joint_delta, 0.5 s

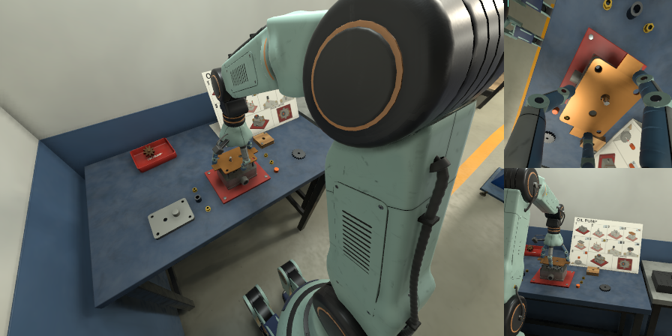R joints 3 7 101 1 63 -4, 422 -23 108, -5 1 -100, 100 0 -5, 109, tips 0 -31 150, 68 39 148, -68 39 148. Torso joints 157. Camera 47 168 554, 55 -36 -76, -55 -84 0

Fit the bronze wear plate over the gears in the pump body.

R498506517497473503485t500510497i488493504m512493504
